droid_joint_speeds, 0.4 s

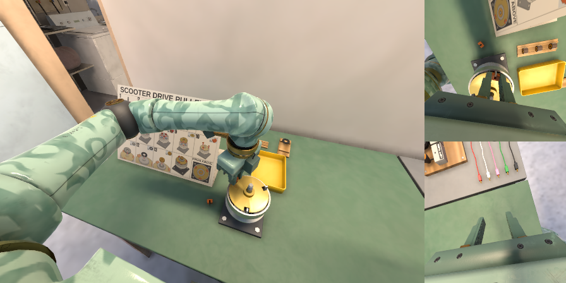R joints 108 83 -100 126 124 -136 3, 367 -458 182, 1 -42 -91, -100 2 -2, 46. L joints 84 22 -78 112 125 -127 18, 402 53 140, 1 0 -100, 91 -42 1, 17. Torso joints 322. Base. Camera 149 28 522, 67 25 -70, 35 -94 0

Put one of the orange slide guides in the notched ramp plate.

[0.00, 0.00, 0.00, 0.00, 0.00, 0.00, 0.00, 0.58, -0.03, 0.00, 0.00, 0.00, -0.04, 0.01, -0.02, 1.00, 0.000, 0.000, 0.000, 0.000]
